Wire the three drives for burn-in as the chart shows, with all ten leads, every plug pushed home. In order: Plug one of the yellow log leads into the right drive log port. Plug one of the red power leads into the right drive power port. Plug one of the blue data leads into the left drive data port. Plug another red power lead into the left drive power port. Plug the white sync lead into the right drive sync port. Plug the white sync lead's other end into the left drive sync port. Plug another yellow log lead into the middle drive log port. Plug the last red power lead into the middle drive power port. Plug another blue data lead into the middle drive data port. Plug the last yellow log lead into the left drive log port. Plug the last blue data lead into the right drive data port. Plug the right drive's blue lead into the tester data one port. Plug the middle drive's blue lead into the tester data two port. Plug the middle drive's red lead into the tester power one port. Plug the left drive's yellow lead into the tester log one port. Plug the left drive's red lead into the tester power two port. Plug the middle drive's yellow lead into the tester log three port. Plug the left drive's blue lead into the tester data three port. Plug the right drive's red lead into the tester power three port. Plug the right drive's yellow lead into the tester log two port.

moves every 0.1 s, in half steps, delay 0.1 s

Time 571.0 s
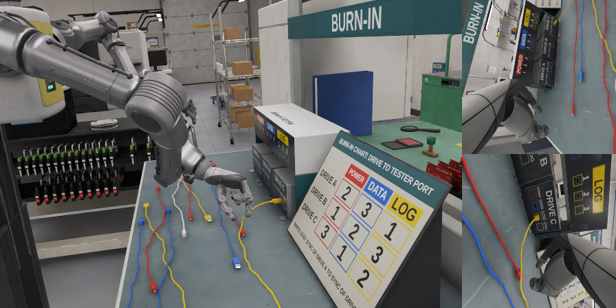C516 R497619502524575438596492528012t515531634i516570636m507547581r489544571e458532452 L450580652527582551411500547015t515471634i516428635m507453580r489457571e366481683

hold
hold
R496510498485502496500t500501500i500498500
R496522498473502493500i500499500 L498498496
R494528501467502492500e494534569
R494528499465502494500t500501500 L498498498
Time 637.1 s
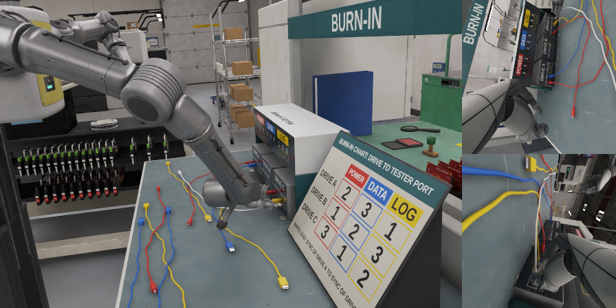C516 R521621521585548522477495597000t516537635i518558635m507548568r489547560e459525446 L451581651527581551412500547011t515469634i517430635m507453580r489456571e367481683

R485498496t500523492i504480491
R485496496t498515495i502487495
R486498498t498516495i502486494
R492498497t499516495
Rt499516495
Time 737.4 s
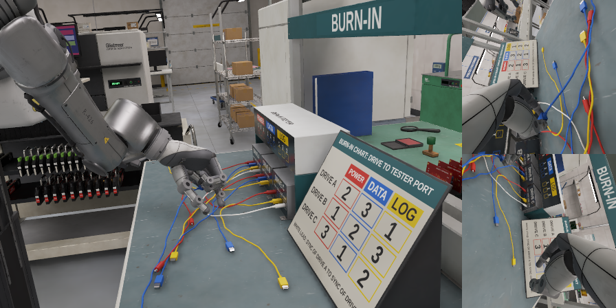C516 R484581435541582460570500572015t515529634i517572636m507547580r489543571e425483373 L472605529545581537435501576002t516462634i518436636m507451567r489453560e383584596

L580502529498540500500
L580508529496540500500
L580524527496540500500
L580542527496538500500
L578558527496536500500
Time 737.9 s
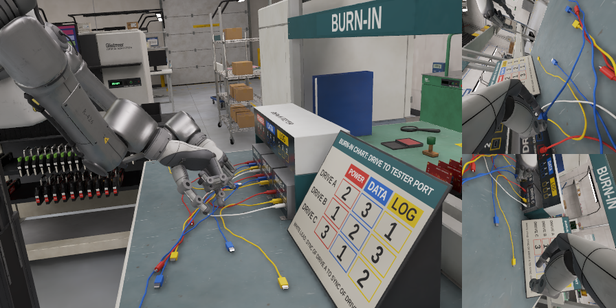C516 R484581435541582460570500572015t515529634i517572636m507547580r489543571e425483373 L494609534555581518466502594002t516462634i518436636m507451567r489453560e400569613

L571566526496532498500
L567552522498524498500
L561532519498514500500
L550514516498506500500
L536504512
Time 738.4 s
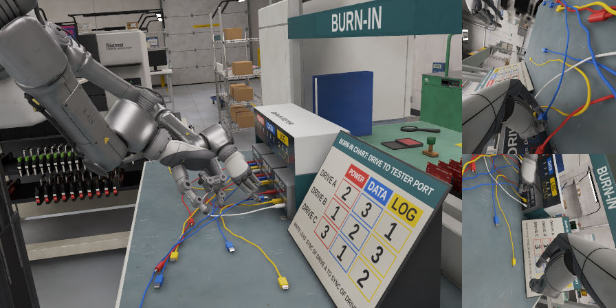C516 R484581435541582460570500572015t515529634i517572636m507547580r489543571e425483372 L512621538558581505487503599002t516462634i518436636m507451567r489453560e416555615

L519498506t506475490
Lt506479492i502522491
Lt506486496i501515495
Lt505488496i501512496
Lt506488496
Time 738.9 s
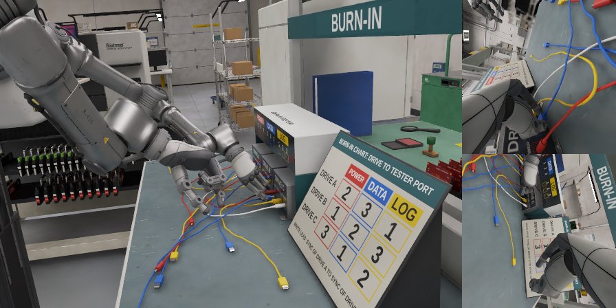C516 R484581435541582460570500572015t515529634i517572636m507547580r489543571e425483372 L516621539558581504487504599003t516462634i517436636m507451567r489453560e421551613

Lt506488496
L498498502t506486496i502514495
L502496502502498500500t506486496
L506496501t506486496
L506496501504498500500t506486496
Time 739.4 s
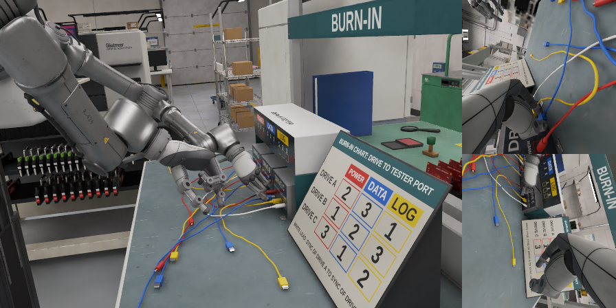C516 R484581435541582460570500572015t515529634i517572636m507547580r489543571e425483372 L517621539558581506487503599003t516462634i517436636m507451567r489453560e421551613

L506496503t506486496
L506496503t506486496
L506496503t506486496
L506496501t506486496
L506498501t506486496i502515495
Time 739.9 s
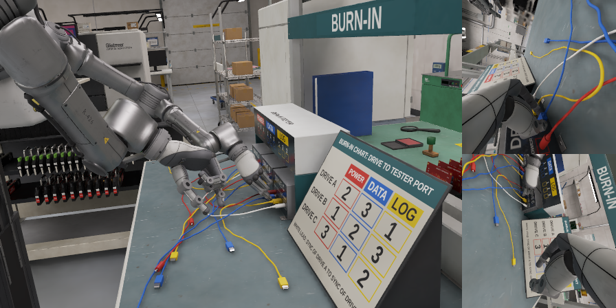C516 R484581435541582460570500572015t515529634i517572636m507547580r489543571e425483372 L520621539558581507486501599003t516462634i517435636m507451567r489453560e423550611

L508498503t506486496
L506498503t506485495i503516495
Lt506482494i503519493
Lt506479493i504522492
Lt506477491i504525490
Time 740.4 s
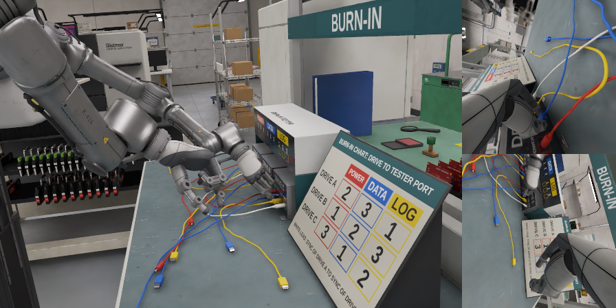C516 R484581435541582460570500572015t515529634i517572636m507547580r489543571e425483373 L521621539558581507486501599002t517462634i517435636m507451567r489453560e424549611

Lt507474490i505527489
L502500502t508464483i506537481m500500501r500501500
L504500502t508463481i505539478
L511500505498502500500i507538479
L515500506498504500500t508463481i508538479
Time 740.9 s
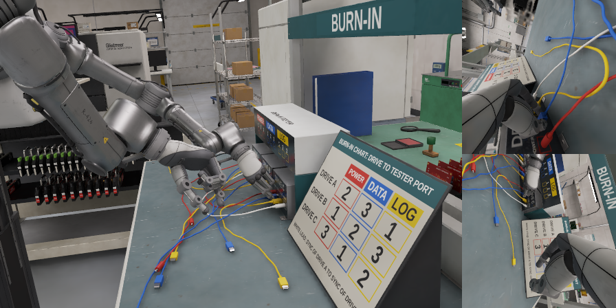C516 R484581435541582460570500572015t515529634i517572636m507547580r489543571e425483373 L521621539558581507486502599001t517461634i517436636m507451568r489454560e425549610

L517500508498504498500
L519500508
L519500506t505463481i508539478
L512500503502496500500t505463481
L508500501504494500500t505463481
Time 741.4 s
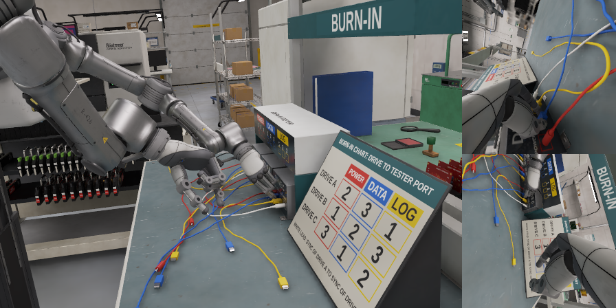C516 R483581435541582460570500572015t515529634i517572636m507547580r489543571e425483373 L523621540558581505488503599001t517461634i517436636m507451568r489454560e427546610

L502500502t505463481
L496500502t505463481
L492500501t505463481
Lt505463481i508539479
Lt505463481
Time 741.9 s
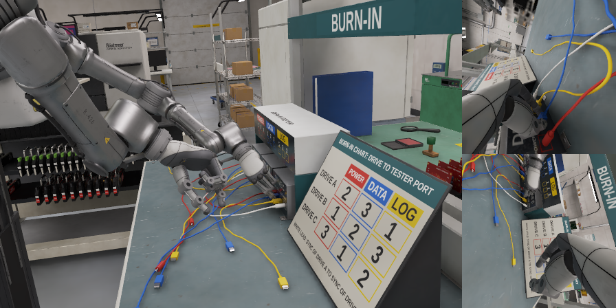C516 R484581435541582460570500572015t515529634i517572636m507547580r489543571e425483373 L522621540558581507486501599001t517461634i517436636m507451568r489454560e425548610

L494498501t505463481
Lt505463481
Lt505463481
Lt502480493i504521492
Lt500501500i500501500
L496498502i500499500
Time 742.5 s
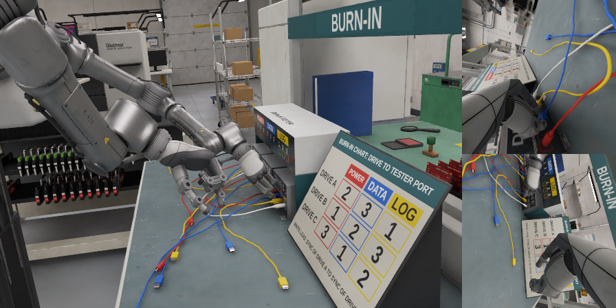C516 R484581435541582460570500572015t515529634i517572636m507547580r489543571e425483372 L522621540559581507486501599003t516462634i518435636m507451568r489454560e425549610

hold
Lt500500499i500500499
Li500500499
Lt499505499i499496499r500500501
Lt499506500i499495499m500500502r500502505
L496498500t499505501i499496500m500503505r500503507
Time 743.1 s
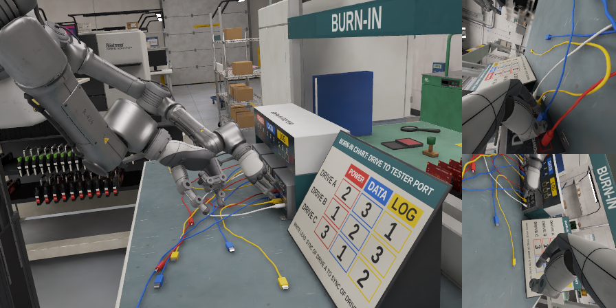C516 R484581435541582460570500572015t515529634i517572636m507547580r489543571e425483372 L522621540558581507486501599006t516464633i517432636m507451568r489454560e425549610

Li500499500m500502509r500503507
L492490499m500500506r500501506
L484476498i500501500m500500504r500500504
L470462498m499500502
L455452495t500499500m499501504
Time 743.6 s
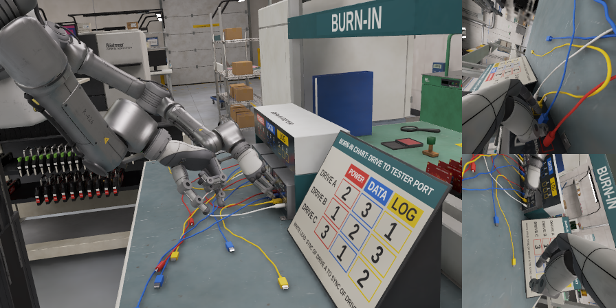C516 R484581435541582460570500572015t515529634i517572636m507547580r489543571e425483372 L521619539558581507486501599012t515469634i516429635m507453576r489457570e424549612

L449452496m500500502r500500501
L455456495m500500502
L469470496m500499501
hold
L496496500
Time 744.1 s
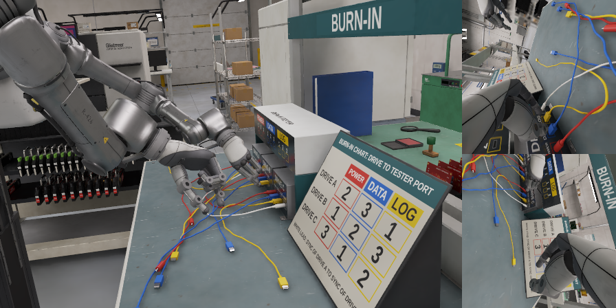C516 R484581435541582460570500572015t515529634i517572636m507547580r489543571e425483372 L510608538559581507486501599010t515468634i516430635m507454579r489457571e418549619

hold
hold
hold
hold
hold
hold
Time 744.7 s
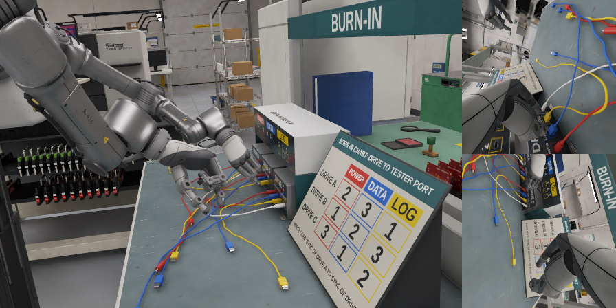C516 R484581435541582460570500572015t515529634i517572636m507547580r489543571e425483372 L510608538558581507486501599011t515468634i516430635m507453580r489457571e418549620

R541502505500506500500 L486488516500496500500t500503500i500497500
R576508509500514500500 L472476534500492500500
R557514507498524500500 L458466553500490500500i500498500
R514516502498530498500e544516529 L449456564500488500500
R485518494500534498500 L442448571500486500500
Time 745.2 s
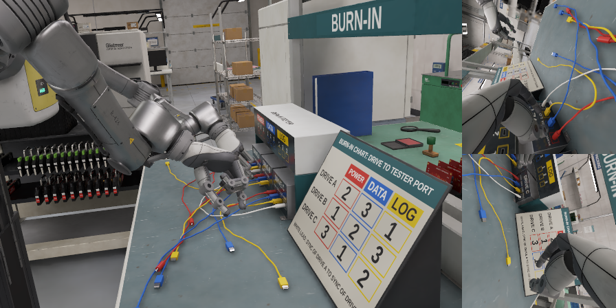C516 R495584436535582455578501563015t515529634i517572636m507547580r489543571e432485377 L504603545558581510480501598015t515471634i517428635m507453580r489457571e413549626

R475520489500536498500 L436444574500484500500
R472524487498538498500 L436446576500482502500
R470524487498538500500 L441450577500482502500
R466526488498536500500 L445458583500482500500
R458530487498536500500e523534522 L448464591500482500500
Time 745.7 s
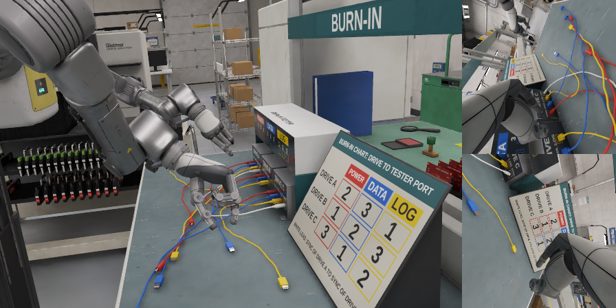C516 R488590432520582446594500534015t515529634i517572636m507547580r489543571e439492382 L489589565555581519466501594015t515471634i517428635m507453580r489457571e396544642

R439544481498536498500e519550522 L451474596500480502500
R425556479496536498500e514558516 L455484600500480502500
R425556481498526500500e505556511 L457492600502480502500
R438546485498516500500 L460494601502480500500
R444542486498512500500 L462496603500478500500
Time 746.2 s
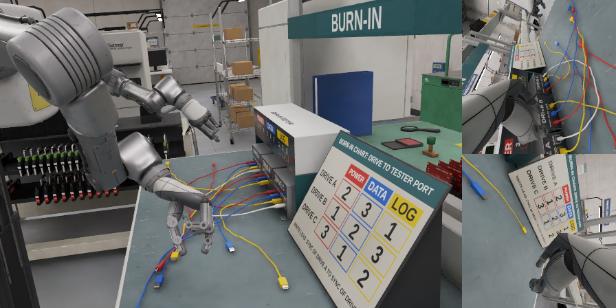C516 R472602427504581442600500507015t515529634i517572636m507547580r489543571e442504386 L477584591551582528450501587015t515471634i517428635m507453580r489457571e376535655

R442542487498512500500 L462496603500478500500
R430546484500512500500 L462496603502480500500
R420548483500512500500e486552502 L462496601502480500500
R421538483e486542500 L462496601502478502500
R432524486500504500500e483532496 L462496601500478502500
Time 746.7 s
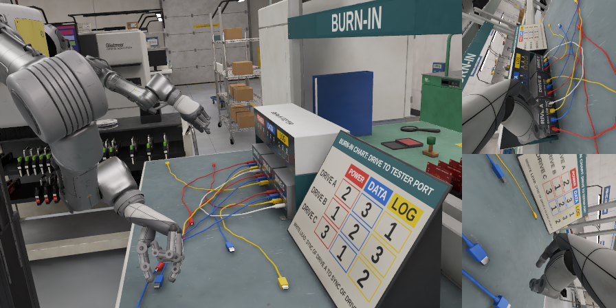C516 R454614424498581441600500497015t515529634i517572636m507547580r489543571e438517385 L467583619545582537435501576015t515471634i517428635m507453580r489457571e357524662

R438516489500504502500e481528494 L463494601500480500500
R445514490e475530491 L462496603502480500500
R465508492500502500500e481520492 L462496601502478500500
R485502496e492510499 L462494601502478500500
Re498504500 L463496599502480502500
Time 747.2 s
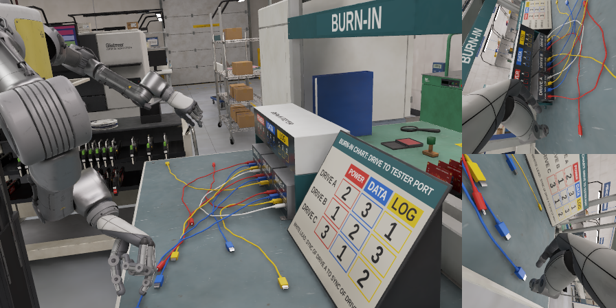C516 R441618421497581442600500494015t515529634i517572636m507547580r489543571e433524383 L457582646536582544422501562015t515471634i517428635m507453580r489457571e342512665

L465496597502480502500
L468496586502482500500
L470496572502484500500
L476496555502488500500
L483494540502492500500
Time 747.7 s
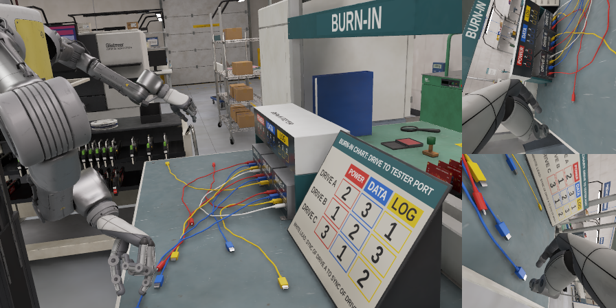C516 R441618422497581442600500494015t515529634i517572636m507547580r489543571e433525383 L449581669529582550413500550015t515471634i517428635m507453580r489457571e334504664

L490496521500494500500
hold
hold
hold
R498500498
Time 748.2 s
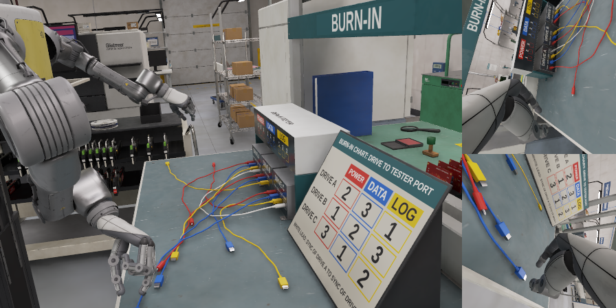C516 R441618422497581442600500494015t515529634i517572636m507547580r489543571e433525383 L447581674527582550412500547015t515471634i517428635m507453580r489457571e333503664

hold
R500500496 L498498496
R499502494 L499498494
hold
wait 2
R500514498
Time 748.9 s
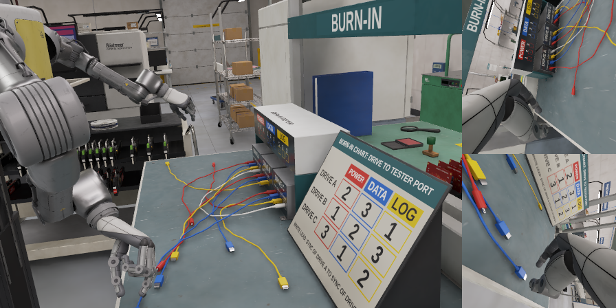C516 R441618421497581442600500494015t515529634i517572636m507547580r489543571e432525383 L447581673527582550412500547015t515471634i517428635m507453580r489457571e333503664

R500530498
R500540498
R500540498e504524516
R498534500e506520515
R498526498
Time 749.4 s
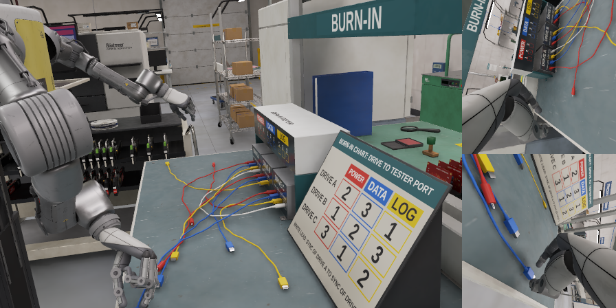C516 R442626421497581441600500494015t515529634i517572636m507547580r489543571e432529385 L447581673527582550412500547015t515471634i517428635m507453580r489457571e333503664

R498514498
hold
hold
Rt501503500i500496500
Rt501504500i500495500
Ri500494500
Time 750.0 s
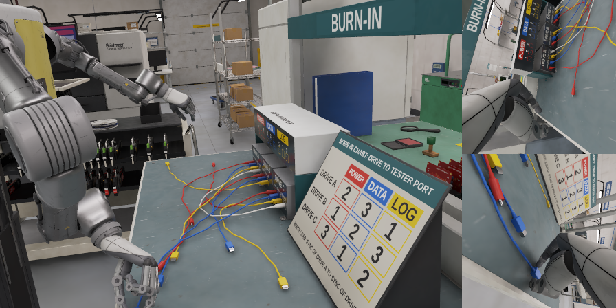C516 R442629421497581441600500494014t515529634i516572636m507547580r489543571e433531386 L447581673527582550412500547015t515471634i517428635m507453580r489457571e333503664

Rt501503501i501493500
Rt501503501i501493500
R498502498t501504500i501493499
Rt501506500i501492500
Rt500505499i501493498
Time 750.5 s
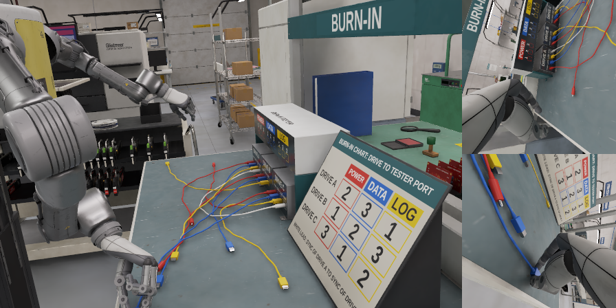C516 R442629421497581441600500494006t516534635i517565636m507547580r489543571e433531386 L447581673527582550412500547015t515471634i517428635m507453580r489457571e333503664

Rt501514496i503484494m500500497r500501498
Rt502522491i504476489r500500497
Rt503525490i505474488m500500496r500500497
Rt502525490i505473488m500500497r500500497
Rt502524491m500500497r500500497
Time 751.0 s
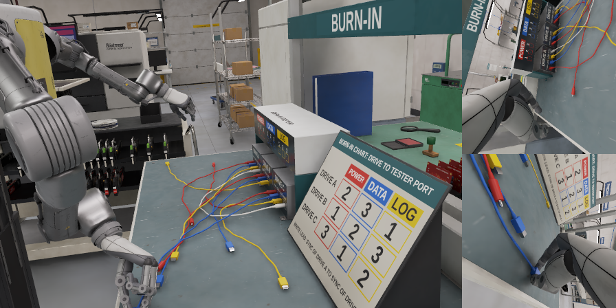C516 R442629421497581441600500494002t516537634i517563636m507548578r489543568e433531386 L447581673527582550412500547015t515471634i517428635m507453580r489457571e333503664

Rt502524491m500500497r500500497
Rt502524491m500500497r500501497
R498498498t502524491m500500497r500501497
R498492498t502524491m500500497r500501497
R498478502500496500500t502521493i504477491m500500497r500501497
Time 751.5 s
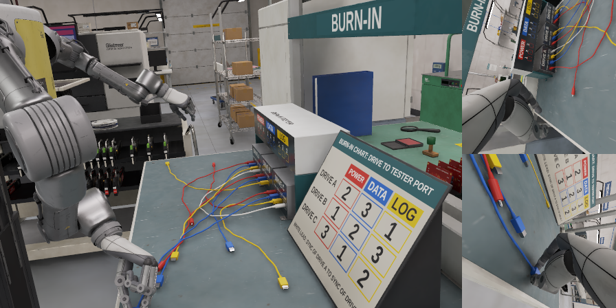C516 R442629421497581441600500494002t516537634i518563636m507548573r489544564e433531386 L447581673527582550412500547015t515471634i517428635m507453580r489457571e333503664

R497460510500490500500t501514496i502483494m500500497
R512450519500488500500t501511497i498486495m500500497r500501499e496478486
R541450525500488500500t502512496i491485494m500501498r500502499e505472491
R564452527500488500500t502512496i498486495m500501498
R572454528500488500500t503513496i501487495
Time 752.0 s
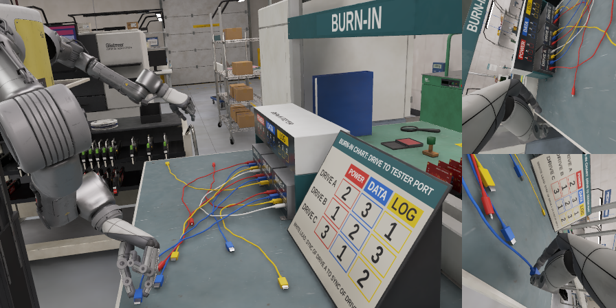C516 R446619425501581441600500502003t516536635i518563636m507548568r489546560e433526384 L447581673527582551412500547015t515471634i517428635m507453580r489457571e333503664

R566454533500486500500i502488496
R557458540500484500500e532466518
R551460542500484500500e533470522
R552462544500486500500e531474523
R548468545500486498500e529480523
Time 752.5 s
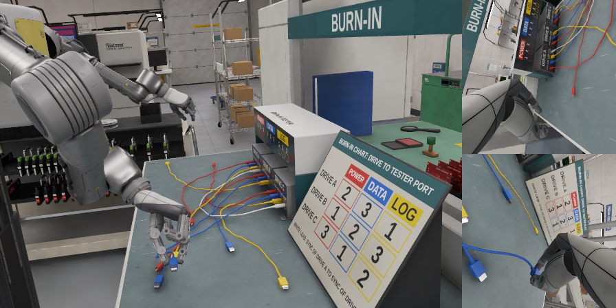C516 R463608434508581442599501515004t516536634i517563636m507549567r489547560e440517387 L447581673527582551412500547015t515471634i517428635m507453580r489457571e333503664

R538478548502486498500e530488529
R532484551502486500500
R530486551500486500500
R527484559500482500500
R521482578500476500500e536498548
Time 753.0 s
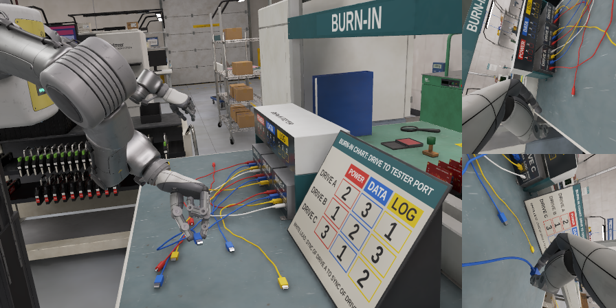C516 R474602448516581443596500527004t516536634i517563636m507549567r489547560e447514394 L447581673527582551412500547015t515471634i517428635m507453580r489457571e333503664

R515482591500474500500e539502556
R509482596502474500500e537502560
R503482594502472500500e533502557
R497480593500472500500t503514496i502486495e533498559
R493480591500472500500e529502561
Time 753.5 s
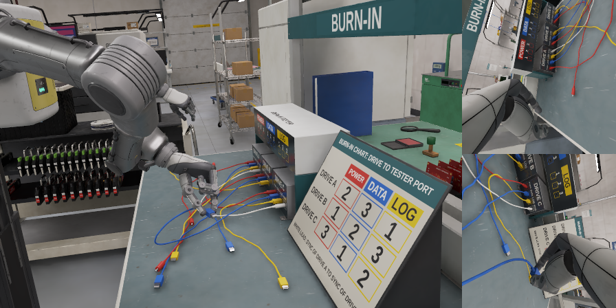C516 R479598471528581448587501549004t516536634i517563636m507549567r489547560e457514408 L447581673527582551412500547015t515471634i517428635m507453580r489457571e333503664

R489480592502472500500t503513497i502487496e527498561
R484482590502472500500e526498563
R478482589500472500500t503514496i502486495e524498564
R476482587500474500500t503513496i502487495e521498562
R472480588502474500500e520494564
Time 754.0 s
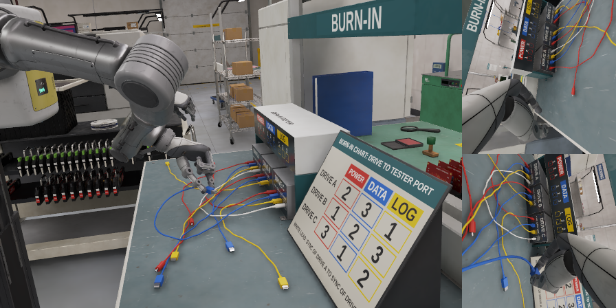C516 R476593496541580456572501569004t516536635i517563636m507549567r489547560e464514425 L447581673527582550412500547015t515471634i517428635m507453580r489457571e332503664

R484480590502472502500t503513496i502487496
R509480594500472502500
R529480595500472500500t503515496i503484495e515472559
R535480597502472500500t503517494i503481493e513468559
R536480599502472500500t504520493i504479492e510470555
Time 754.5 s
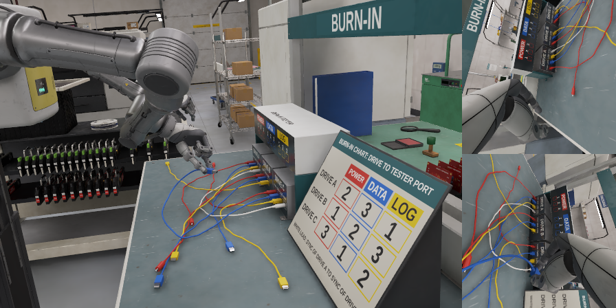C516 R477588524551580468551502586004t516536635i517563636m507549567r489547560e469509445 L447581673527582551412500547015t515471634i517428635m507453580r489457571e332503664

R536480599502472502500t504522492i504477491e507476556
R537478596502472502500t504524491i505475489e504476554
R537478596502472500500t504525491i502473488e503476556
R539482596502472500500e500480554
R539484596502470502500i505474489e498484553
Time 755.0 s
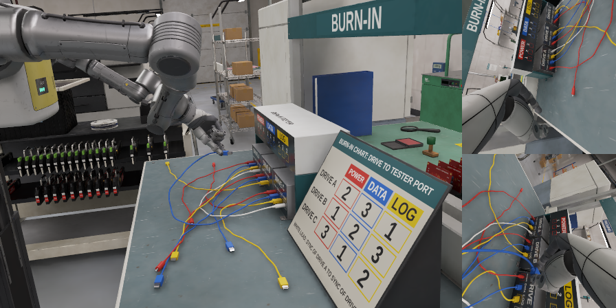C516 R487584549556580480531502595003t516537634i517563636m507549567r489547560e470503457 L447581673527582551412500547015t515471634i517428635m507453580r489457571e332503664

R543490594502470502500e495494557
R549502591504468500500e492504553
R554510586504468500500e489512558
R555518578502468500500e485520560
R556516564502472500500
